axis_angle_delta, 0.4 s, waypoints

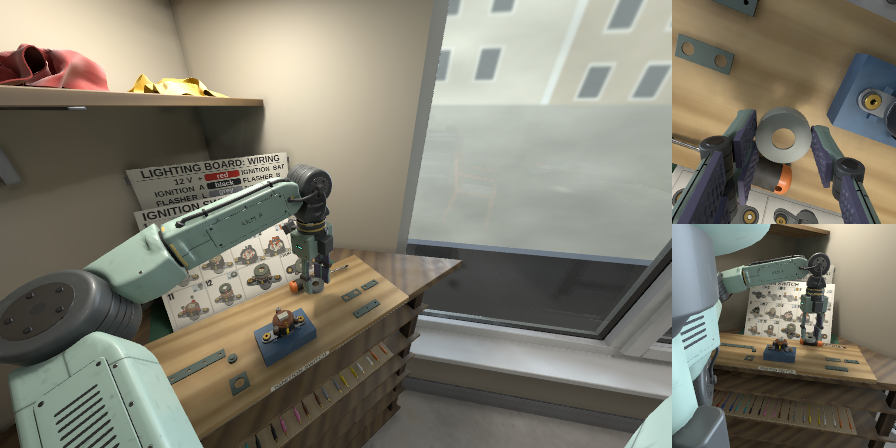R 631 -205 103, 0 -1 -100, -44 90 -1, 41. Base. Camera 236 -45 483, 77 -43 -47, -48 -87 0

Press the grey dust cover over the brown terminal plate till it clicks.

position: -4.4 7.8 2.9; rotation: 0.65 0.62 0.45 0.1; gripper: 2.6
base: 0.0 0.0 0.0
